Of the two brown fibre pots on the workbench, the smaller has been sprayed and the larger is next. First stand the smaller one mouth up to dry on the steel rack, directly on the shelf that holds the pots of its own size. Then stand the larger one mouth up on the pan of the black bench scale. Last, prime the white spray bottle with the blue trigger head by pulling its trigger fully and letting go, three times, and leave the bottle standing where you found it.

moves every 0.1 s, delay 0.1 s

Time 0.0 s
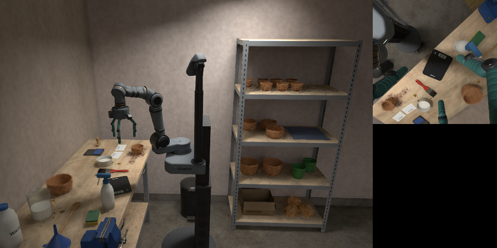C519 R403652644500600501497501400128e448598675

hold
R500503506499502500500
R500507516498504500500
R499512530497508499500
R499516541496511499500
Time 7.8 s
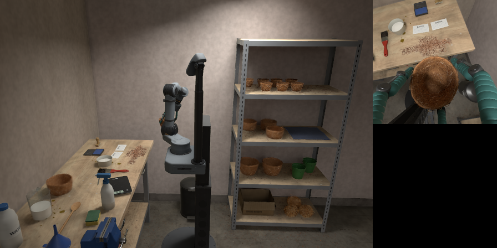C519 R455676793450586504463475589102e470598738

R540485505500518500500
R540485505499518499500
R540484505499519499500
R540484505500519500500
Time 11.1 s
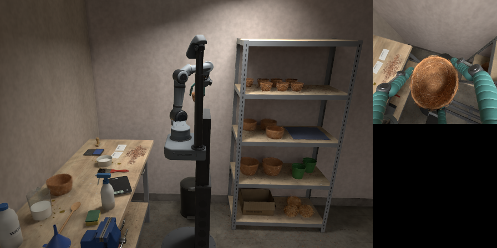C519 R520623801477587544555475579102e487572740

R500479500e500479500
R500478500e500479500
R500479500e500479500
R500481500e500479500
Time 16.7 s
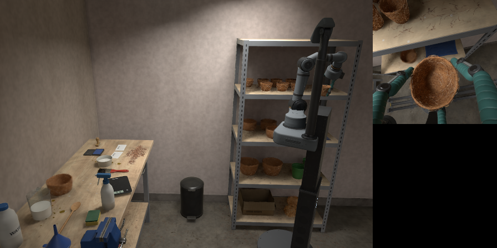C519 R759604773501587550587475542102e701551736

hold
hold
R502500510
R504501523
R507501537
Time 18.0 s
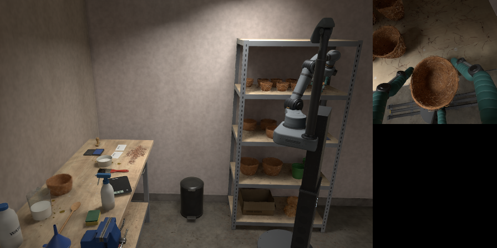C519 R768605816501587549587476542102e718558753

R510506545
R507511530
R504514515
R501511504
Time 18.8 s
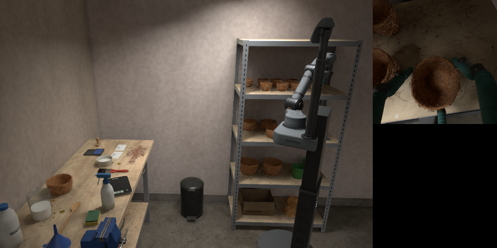C519 R772612835501587550587475542110e726566765

hold
hold
R499498500
R500491496
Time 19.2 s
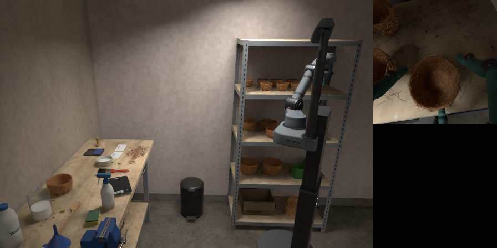C519 R772612835501587550587475542128e726566765

R500484490
R497479477
R493479465
R489487455
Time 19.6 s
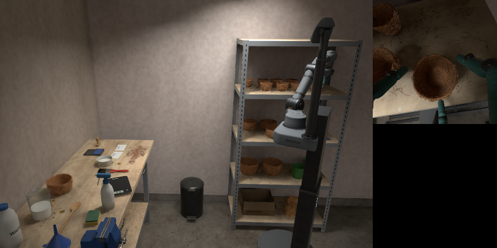C519 R772606831501587550587474542128e726564762

R486496451
R485501450
R486502450
R486503449
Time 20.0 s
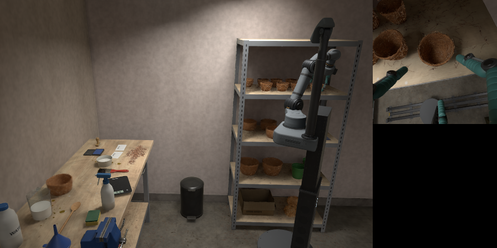C519 R766603811502586551587474541128e714556749

R487503448
R486502448
R486502449498500501500
R487502451
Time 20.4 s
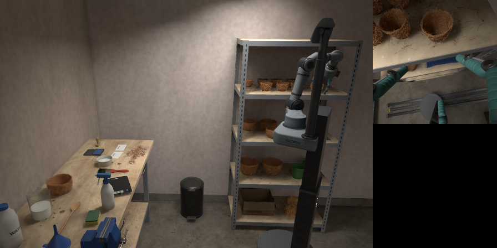C519 R761603789502586551587474541128e703552740

R488502455
R490502465
R494502476
R497501488
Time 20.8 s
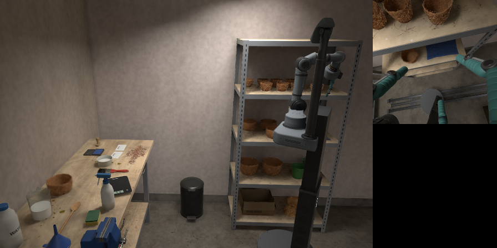C519 R755604771502586551587474541128e696551736

hold
hold
hold
hold
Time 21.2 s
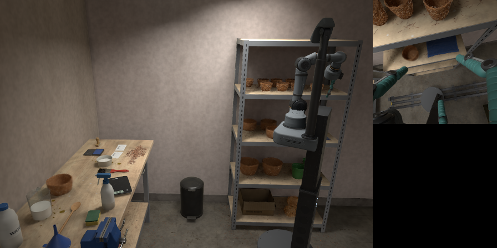C519 R755604768501587550587475542128e696551736

B501501503
B504502508
B507504514
B510506521
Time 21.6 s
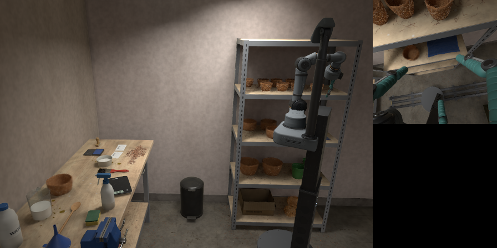C519 R754604768500587550587475542128e695551736

B513507527
B516508532
B520509538
B524511543
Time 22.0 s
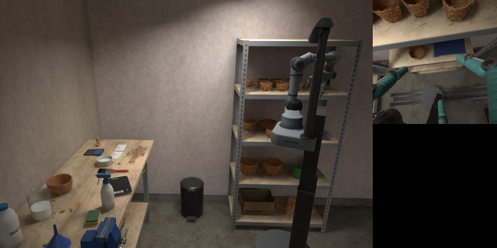C519 R743604772497587550584475548128e686551736

B528512549
B532512553
B536512558
B541512562
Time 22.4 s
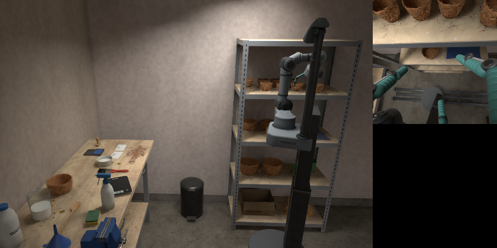C519 R721604779490587549577475559128e667551736

B546512567
B551510570
B555507574
B559505577
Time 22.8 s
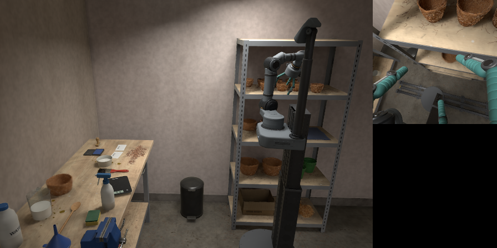C519 R679604787480587546562475574128e639551734

B564503580
B567499581
B569494583
B570489585
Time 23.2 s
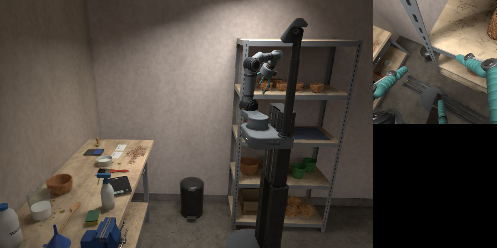C519 R629604791470587540543475587128e603551730

B571484586
B572480587
B570476587
B567471587
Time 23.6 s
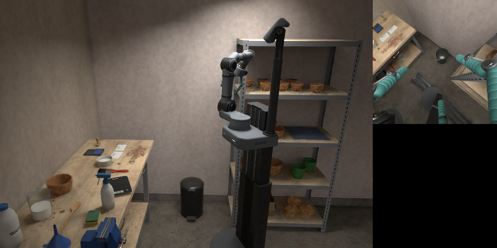C519 R574604789461587531520475595128e563551723

B565467586
B561464585
B556461583
B552459582
